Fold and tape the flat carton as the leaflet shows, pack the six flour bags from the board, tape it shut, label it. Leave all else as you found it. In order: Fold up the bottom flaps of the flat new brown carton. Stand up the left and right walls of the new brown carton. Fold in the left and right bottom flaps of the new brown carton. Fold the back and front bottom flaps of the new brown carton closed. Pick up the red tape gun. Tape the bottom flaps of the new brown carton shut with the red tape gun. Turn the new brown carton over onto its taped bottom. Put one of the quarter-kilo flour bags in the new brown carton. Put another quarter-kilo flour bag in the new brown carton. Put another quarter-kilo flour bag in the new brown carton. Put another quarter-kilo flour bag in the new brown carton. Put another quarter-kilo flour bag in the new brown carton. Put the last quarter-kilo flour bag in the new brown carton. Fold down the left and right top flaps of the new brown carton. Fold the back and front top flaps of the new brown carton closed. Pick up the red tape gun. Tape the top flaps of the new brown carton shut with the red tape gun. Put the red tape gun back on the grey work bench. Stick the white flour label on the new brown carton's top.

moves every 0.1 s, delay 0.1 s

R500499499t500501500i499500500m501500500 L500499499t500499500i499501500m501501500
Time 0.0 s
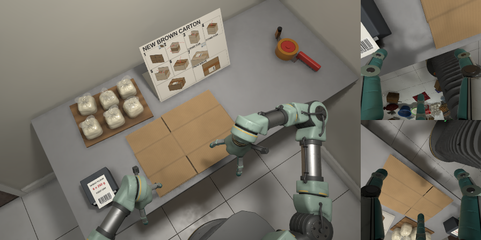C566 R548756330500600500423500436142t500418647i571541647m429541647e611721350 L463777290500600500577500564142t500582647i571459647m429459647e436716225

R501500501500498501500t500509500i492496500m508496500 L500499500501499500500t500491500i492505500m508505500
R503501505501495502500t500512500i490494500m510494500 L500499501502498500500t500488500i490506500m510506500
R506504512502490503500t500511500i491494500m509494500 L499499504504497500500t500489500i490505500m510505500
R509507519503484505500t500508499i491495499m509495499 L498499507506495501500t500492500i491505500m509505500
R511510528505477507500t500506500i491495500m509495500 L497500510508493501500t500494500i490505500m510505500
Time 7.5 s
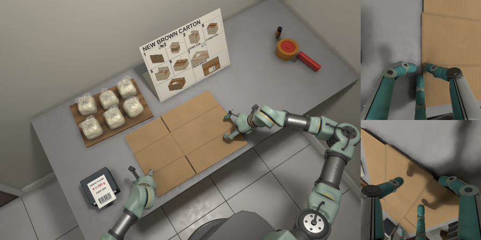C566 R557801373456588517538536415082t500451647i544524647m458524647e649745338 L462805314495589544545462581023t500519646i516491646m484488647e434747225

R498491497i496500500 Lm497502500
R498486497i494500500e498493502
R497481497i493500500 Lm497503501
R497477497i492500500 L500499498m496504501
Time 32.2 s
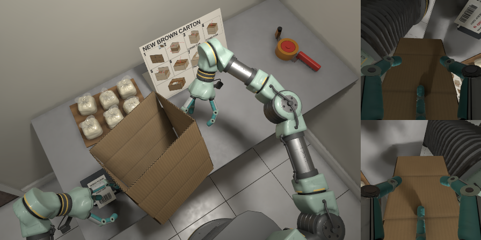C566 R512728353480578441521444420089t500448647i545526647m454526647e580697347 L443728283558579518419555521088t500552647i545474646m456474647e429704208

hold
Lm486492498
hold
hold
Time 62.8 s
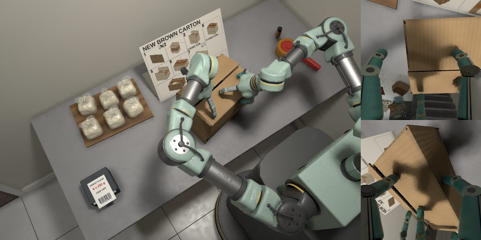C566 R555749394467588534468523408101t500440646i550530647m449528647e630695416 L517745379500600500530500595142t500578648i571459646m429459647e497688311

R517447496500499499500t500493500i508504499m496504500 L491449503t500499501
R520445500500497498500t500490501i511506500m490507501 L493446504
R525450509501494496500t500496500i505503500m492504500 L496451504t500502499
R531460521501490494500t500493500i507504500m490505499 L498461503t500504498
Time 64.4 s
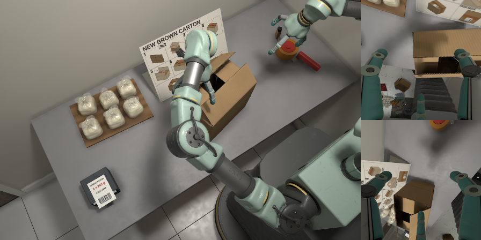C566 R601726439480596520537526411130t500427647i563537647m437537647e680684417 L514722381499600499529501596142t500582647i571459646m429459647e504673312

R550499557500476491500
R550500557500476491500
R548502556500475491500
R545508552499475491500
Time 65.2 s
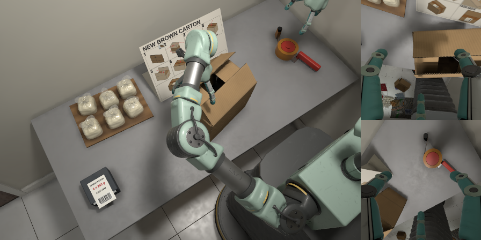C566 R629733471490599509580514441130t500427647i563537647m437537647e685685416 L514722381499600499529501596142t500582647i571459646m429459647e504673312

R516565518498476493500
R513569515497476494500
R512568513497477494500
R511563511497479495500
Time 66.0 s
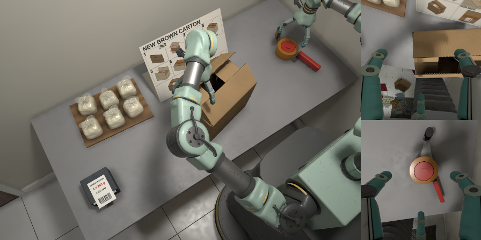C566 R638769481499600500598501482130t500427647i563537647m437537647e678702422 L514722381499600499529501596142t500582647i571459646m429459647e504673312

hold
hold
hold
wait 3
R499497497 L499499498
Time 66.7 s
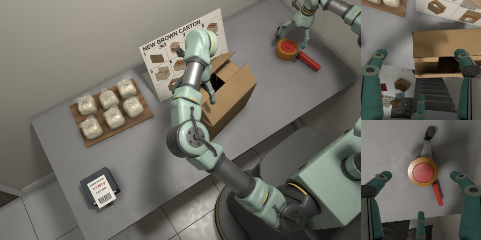C566 R638772481500600500599500485130t500427647i563537647m437537647e677705422 L514722381499600499529501596142t500582647i571459646m429459647e504673312

L498499497
hold
hold
hold
hold
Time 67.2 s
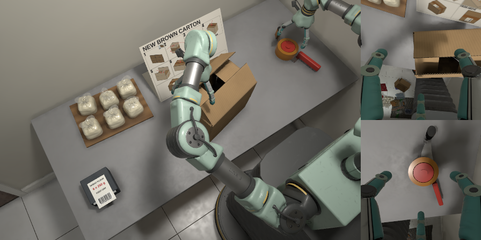C566 R638772481500600500599500485130t500427647i563537647m437537647e677704422 L513722381499600499529501596142t500582647i571459646m429459647e504673312

R500504499
R500512500500498500500
R500525501500496500500
R501537503500494500500
R501548503500494500500
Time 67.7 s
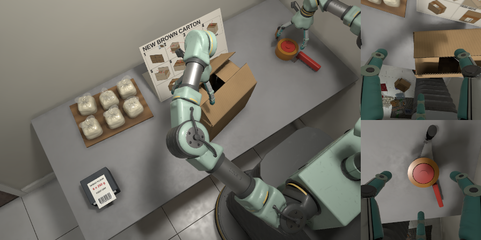C566 R638775482500600500599500487130t500427647i563537647m437537647e676706422 L513722381499600499529501596142t500582647i571459646m429459647e504673312

R501553504501494500500
R500552503501495500500
R501547501501496500500
R500539500 L500499498
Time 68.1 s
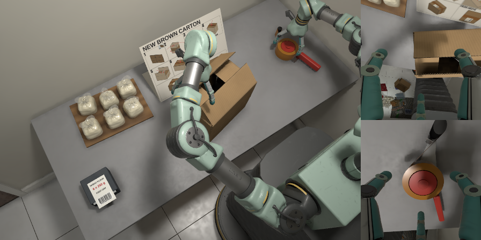C566 R638791483500600500600500493130t500427647i563537647m437537647e673715423 L513722381499600499529501596142t500582647i571459646m429459647e504673312

R500531498
R500522498
R501514498
R500507498
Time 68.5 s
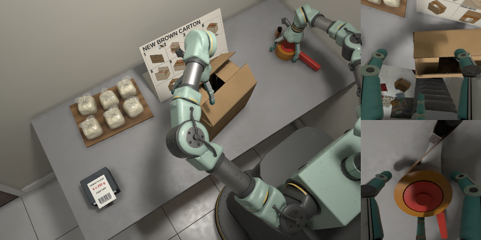C566 R638802484500600500600500495130t500427647i563537647m437537647e670722423 L513722381499600499529501596142t500582647i571459646m429459647e504673312

hold
hold
Rt500505500i497498500m503498500
Rt500513500i490494500m510494500
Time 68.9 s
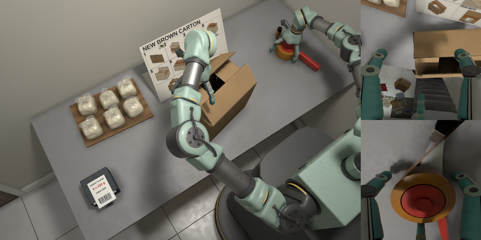C566 R638804484500600500600500495130t500427647i563537647m437537647e669724423 L513722381499600499529501596142t500582647i571459646m429459647e504673312

Ri490494500m510494500
Rt500508500i490494500m510494500
Rt500504500i490494500m510494500
Rt500503500i501501500m500499500
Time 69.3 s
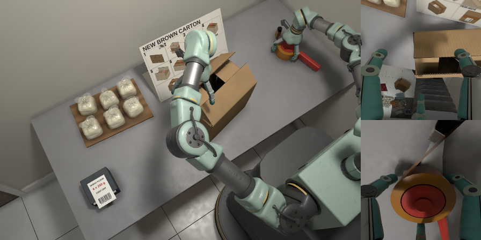C566 R638804484500600500600500495107t500439647i554531647m447531647e669724423 L513722381499600499529501596142t500582647i571459646m429459647e504673312

Rt500505500m499501500
Rt500507500
Rt500501500i493496500m508496500
Rt500513500i476486499m524487499
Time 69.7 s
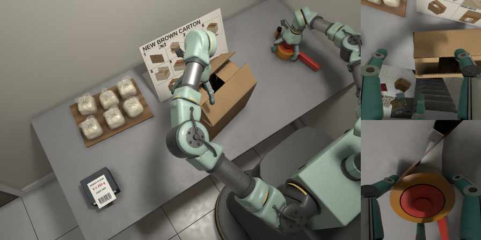C566 R638804484500600500600500495105t500444647i555532647m447530647e669724423 L513722381499600499529501596142t500582647i571459646m429459647e504673312

Rt500524497i462478494m538478493
Rt500530495i458478491m542477490
Ri459479491
R500496497m541477490
R500493497
R500485498
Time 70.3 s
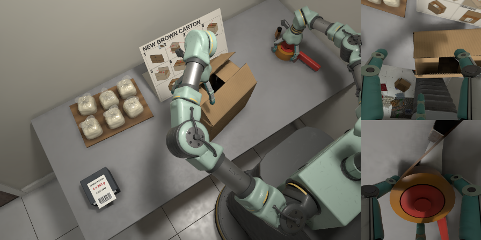C566 R638804484500600500600500495099t500445647i552529647m449529647e669724423 L513722381499600499529501596142t500582647i571459646m429459647e504673312

R500476498
R500465498
R500455498
R500451497
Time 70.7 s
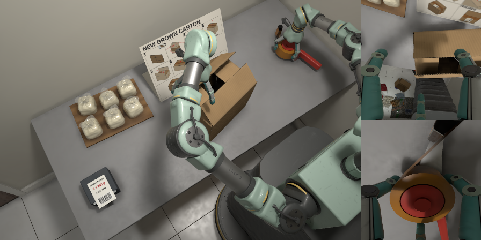C566 R638800484500600500600500495099t500445647i552529647m449528647e671721423 L513722381499600499529501596142t500582647i571459646m429459647e504673312

R500451497
R500460497
R501469498
R501480498
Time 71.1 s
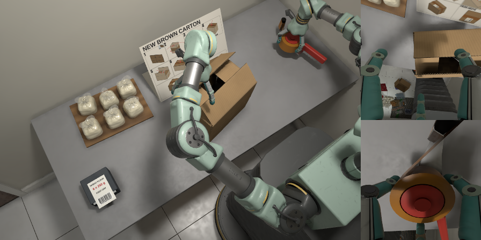C566 R638786484500600500600500495099t500445647i552529647m449528647e674713423 L513722381499600499529501596142t500582647i571459646m429459647e504673311

Rm540476490
hold
hold
hold
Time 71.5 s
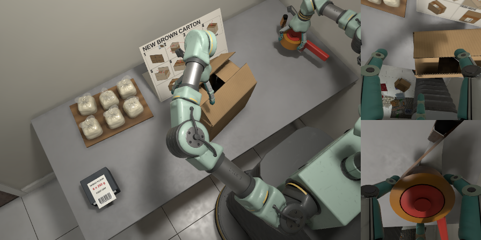C566 R638782484500600500600500495099t500445647i552529647m449528647e674710423 L513722381499600499529501596142t500582647i571459646m429459647e504673312

R499496497
R499491497e492494501 L500494498e501497504
R499483497e492486501 L500486498e501489505
R500473498e492476501 L500475498e502479505
R500466497e493471501 L500467498e503472505
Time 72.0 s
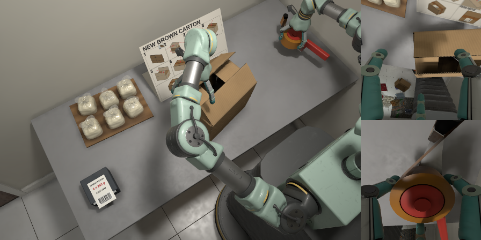C566 R638780484500600500600500495099t500445647i552529647m449528647e674709423 L513720381499600499529501596142t500582647i571459646m429459647e504672312

R501463497e493469501 L500464497e503469504
R500464497e493470501 L500466497e502470504
R500471497e493474501 L500473498e500474504
R500481498
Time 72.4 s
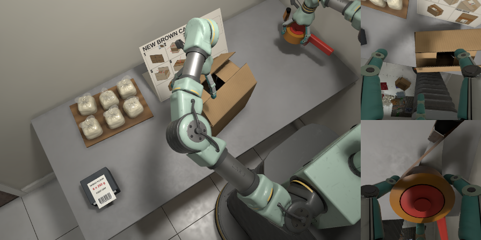C566 R638769484500600500600500495099t500445647i552529647m449528647e674699423 L513710381499600499529501596142t500582647i571459646m429459647e504663312

hold
L500498498
R500496497
hold
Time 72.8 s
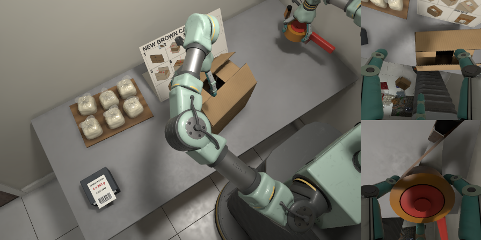C566 R638767484500600500600500495099t500445647i552529647m449528647e674695423 L513708381499600499529501596142t500582647i571459646m429459647e504658312

hold
hold
L500498497 B499501500
Ri459480491m540475489 B493506505
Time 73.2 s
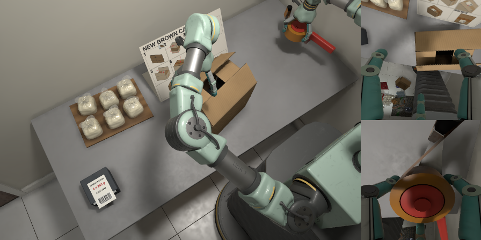C566 R638767484500600500600500495099t500445647i552529647m449528647e674694423 L513707381499600499529501596142t500582647i571459646m429459647e504658312

B482516512
B470526520
B462533524
B459536526
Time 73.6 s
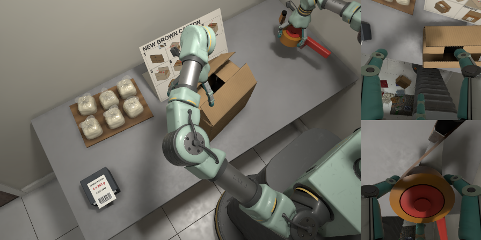C566 R630768475500600499600500499099t500445647i551529647m448527647e670694416 L509708367499600498525502597142t500582647i571459646m429459647e502658298

B462534524
B471526519
Ri461479491m541477490 B484515512
hold
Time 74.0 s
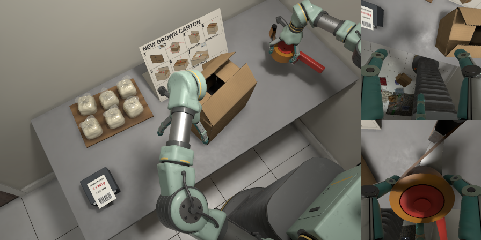C566 R616764451500600501600500505099t500445647i551529647m448527647e659694398 L502707336500600500520500598142t500582647i571459646m429459647e501658271

hold
hold
hold
hold
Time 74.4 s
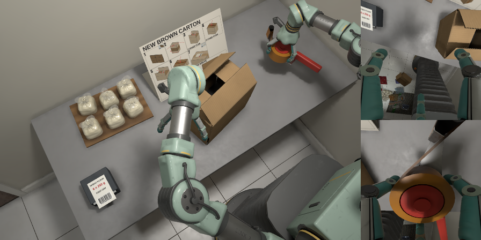C566 R616768456500600499600500506099t500445647i551529647m448527647e657695397 L503708341500600498519502598142t500582647i571459646m429459647e501658269

hold
hold
hold
hold
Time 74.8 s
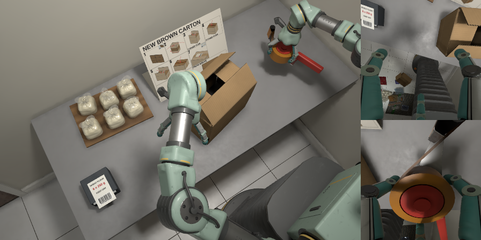C566 R616766453500600500600500506099t500445647i551529647m448527647e658694397 L502707337499600500519501598142t500582647i571459646m429459647e500658268

hold
hold
hold
hold
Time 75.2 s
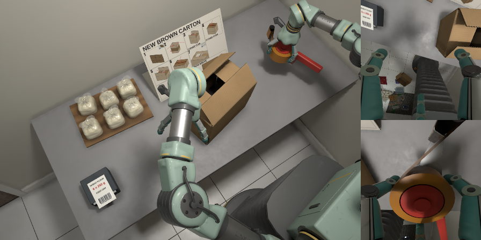C566 R616767454500600500600500506099t500445647i551529647m448527647e658694397 L503707339499600499519501598142t500582647i571459646m429459647e501658268

Ri461478491
R500496498500501501500 L500500499t500494500i495502500m505503500
R500494498501503504500 L501501501501499499500
R501489498502506509500 L502501503t500494500i497501500m502501500
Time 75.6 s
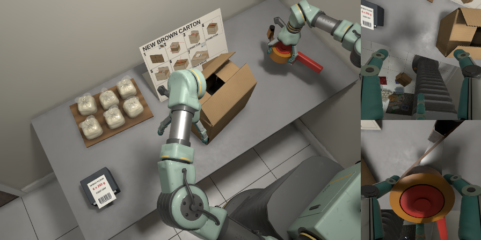C566 R616766454499600500600501505099t500445647i551529647m448527647e658694397 L503707338500600499519501598141t500578647i568461647m432461647e501658268

R501483496504510514500 L503501505503497498500t500492502i489506503m510506503
R501477496504514520500 L504502507503496497500t500499500i497502500m503501500
R501472495505518525500 L505504510504495496500t500499499i497502499m503501499
R501470496504521529500 L505505512505495495500t500500499m500500498
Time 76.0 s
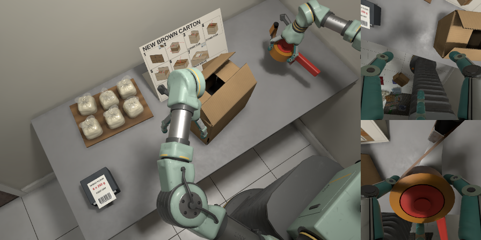C566 R615762453485599505599516495099t500445647i551529647m448528647e667694396 L503708341502600501516498599127t500573647i561464648m439464648e500659269

R501469496502522531500 L505505514505495495500t500497501i496503501m504503501
R500469496500523531500 L504505514505495494500t500484502i479512502m521512502
R500469496498524531500t499529495i462478491m541476489 L504505514505495494500t500499500i501500500m499500500
R500469496497525531500 L504505513505495494500
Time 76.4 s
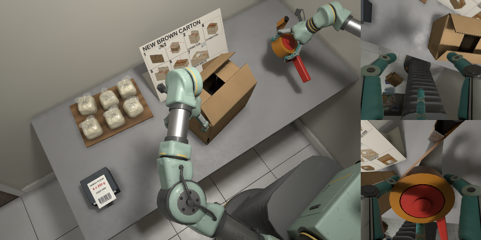C566 R615754453457589514585546474099t500445647i551529647m448528647e685696392 L505710346507600506511493599105t500564648i551471649m449471649e500663271

R500470496495525531500 L504505513505495495500
R500470496493524531500 L505505512505495495500t500503499
R500470496491523531500 L505505513504495495500
R500471496489523530500 L505505513504495494500
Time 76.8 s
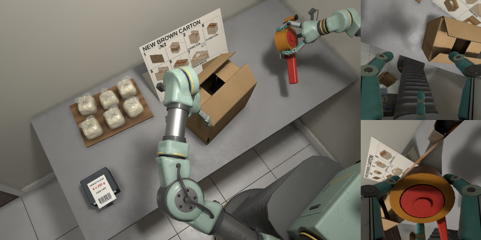C566 R614745453435572525556567452099t500445647i552529647m449528647e699700386 L507712350512599512505488599125t500571647i561465647m439465647e499666273

R499471496488523530500 L505505513504495494500
R498472496487522530500 L505505513505495494500
R496473495485521531500 L504505512505495495500
R494477494484520530500t499529495i462479492m541475489 L504505512505495495500
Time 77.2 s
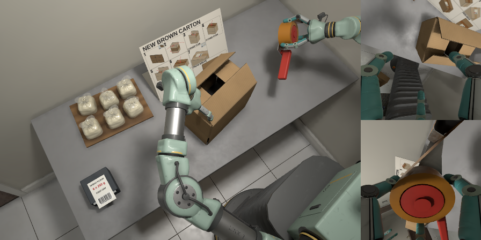C566 R613737453422552535519572434099t500445647i552529647m449528647e707701381 L508714355518597516498484599125t500571647i561465647m439465647e499670275

R492480494482519530500 L504505512504495494500
R488483493481517530500 L505505513504495494500
R484487492479516529500 L505505513504495494500
R480491491478515529500 L505505513504495494500
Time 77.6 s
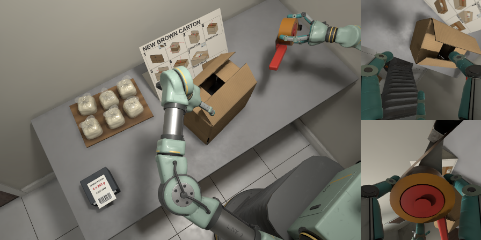C566 R610731452416533543483559421099t500445647i552529647m449528647e711702378 L510716360523595522492480598125t500571647i561465647m439465647e498673277

R477494490476514529500 L505504513504495494500
R475496489476514529500 L505505513504495494500
R475497489475513528500 L505505513504495494500
R474498489475513527500 L505505513504495494500
